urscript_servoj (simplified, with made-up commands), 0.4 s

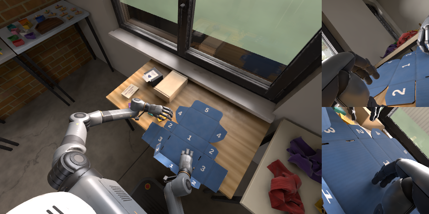R joints -11 27 -50 120 -23 -50 37, 419 -42 750, 25 2 -97, 88 41 24, 69, tips 16 4 124, 27 86 125, 6 93 124, -17 92 121. L joints 28 62 -62 75 -1 50 52, 560 198 803, 25 -62 -74, -28 69 -67, 53, tips 17 -12 123, 27 -82 125, 6 -82 124, -16 -82 121. Torso joints 621. Base. Camera 235 -92 1672, 37 37 -85, 62 -78 -7
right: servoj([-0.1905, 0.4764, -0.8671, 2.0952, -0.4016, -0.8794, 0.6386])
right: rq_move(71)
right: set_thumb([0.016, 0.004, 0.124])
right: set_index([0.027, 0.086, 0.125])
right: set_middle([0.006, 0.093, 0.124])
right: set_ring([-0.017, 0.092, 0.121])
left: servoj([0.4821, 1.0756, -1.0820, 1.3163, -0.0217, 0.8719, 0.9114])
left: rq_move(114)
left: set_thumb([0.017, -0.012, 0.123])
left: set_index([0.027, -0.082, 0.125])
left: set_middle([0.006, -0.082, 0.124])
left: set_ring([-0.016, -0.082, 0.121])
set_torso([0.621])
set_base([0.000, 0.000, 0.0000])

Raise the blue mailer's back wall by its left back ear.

right: servoj([-0.1919, 0.4766, -0.8652, 2.0726, -0.4014, -0.8573, 0.6443])
right: rq_move(73)
right: set_thumb([0.016, 0.006, 0.124])
right: set_index([0.027, 0.090, 0.125])
right: set_middle([0.006, 0.091, 0.125])
right: set_ring([-0.016, 0.092, 0.121])
left: servoj([0.5091, 0.9550, -1.1207, 1.1952, -0.0305, 0.8822, 0.8735])
left: rq_move(113)
set_base([0.000, 0.000, -0.0002])
